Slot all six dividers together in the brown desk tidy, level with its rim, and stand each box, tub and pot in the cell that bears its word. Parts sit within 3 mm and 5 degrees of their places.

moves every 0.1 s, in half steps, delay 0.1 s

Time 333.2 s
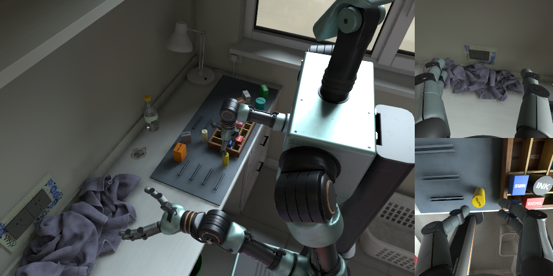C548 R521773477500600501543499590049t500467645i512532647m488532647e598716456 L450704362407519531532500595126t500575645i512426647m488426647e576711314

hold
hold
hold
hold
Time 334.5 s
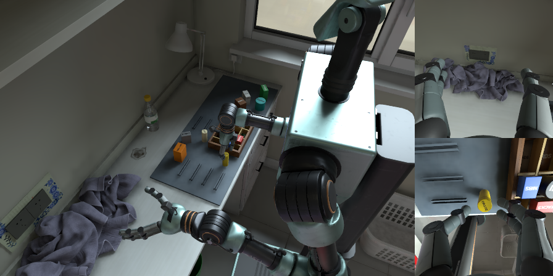C548 R520778476500600500543500590043t500470645i512529647m488529647e596717452 L450704362407519531532500595126t500575645i512426647m488426647e576711314

R502516499t500505500i500495500m500495500
R502506499t500505500i500495500m500495500
Rt500505500i500495500m500495500
Rt500505500i500495500m500495500
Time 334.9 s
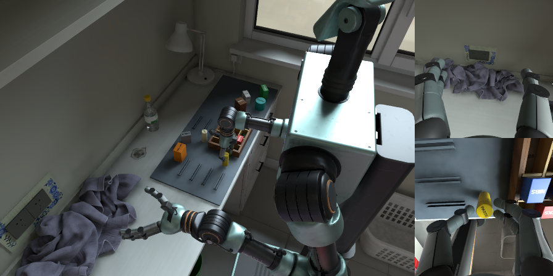C548 R520782476500600500543500590031t500475645i512524647m488524647e595717452 L450704362407519531532500595126t500575645i512426647m488426647e576711314

Rt500505500i500495500m500495500
R502496499t500505500i500495500m500495500
R502484499t500499500i500498500m500495500
R505468503t500502499m500499499
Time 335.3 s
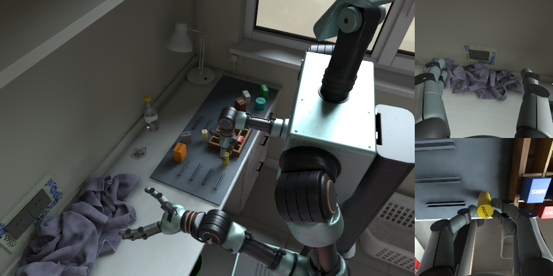C548 R520782476499600500543500590022t500480646i512519647m488519647e595717452 L450704362407519531532500595126t500575645i512426647m488426647e576711314

R517448520502500499500t500507497i500495498m500496498
R529434538t500512496i500493497m500495497
R540426558t500509497i500494498m500495498
R547432565
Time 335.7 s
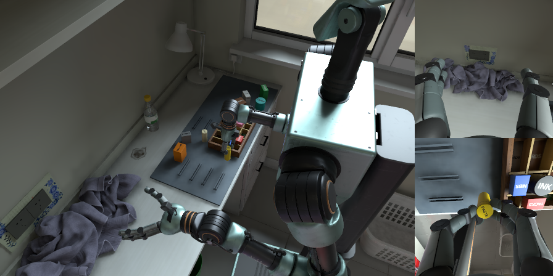C548 R522772480500600501543499590020t500481645i512518647m488517646e599715458 L450704362407519531532500595126t500575645i512426647m488426647e576711314

R547460562t500508497i500493498m500494498
R541488552
R524502529
R508500509502500499500
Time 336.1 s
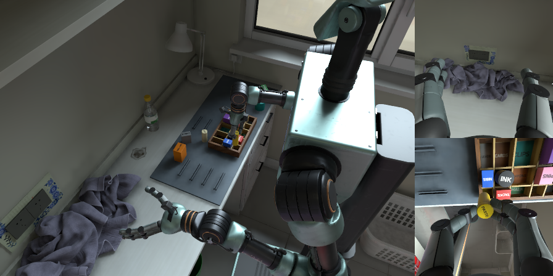C548 R532764493500600501543499590020t500481645i512519647m488518646e610705480 L450703362407519531532500595126t500575645i512426647m488426647e576711314

hold
hold
hold
R502500499
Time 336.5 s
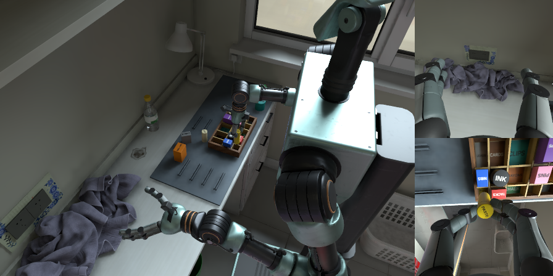C548 R533764494501600501543499590020t500481645i512519647m488518646e611704482 L450704362407519531532500595126t500575645i512426647m488426647e576711314

hold
hold
hold
hold
hold
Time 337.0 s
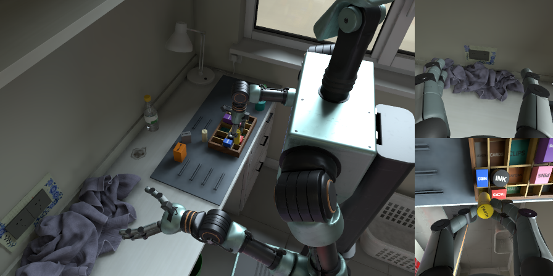C548 R533764494501600501543499590020t500481645i512519647m488518646e611704482 L450704362407519531532500595126t500575645i512426647m488426647e576711314

R500510497
R500522494503500500500
R502532496
R502536496
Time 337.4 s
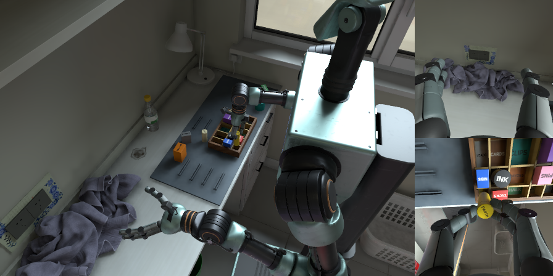C548 R532767493500600502543498590020t500481645i512519647m488518646e610705479 L450704362407519531532500595126t500575645i512426647m488426647e576711314

R502530499
R500524500
R500528500
R502536499
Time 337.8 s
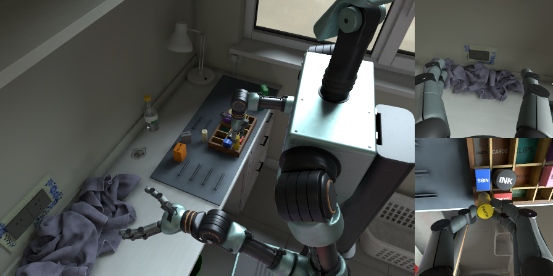C548 R533774494501600502543498590020t500481645i512519647m488518646e609708475 L450704362407519531532500595126t500575645i512426647m488426647e576711314

R502532499
R502524499
hold
R503502500
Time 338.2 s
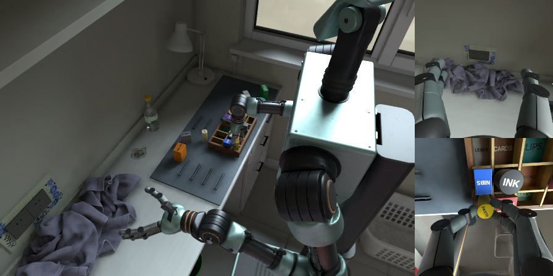C548 R533780494501600502543498590020t500482645i512519646m488518646e608710472 L450704362407519531532500595126t500575645i512426647m488426647e576711314

Rt500509497i500492497
R502500499
Rt500506498i500494498m500495499
R502498499t500502500i500498500m500498500
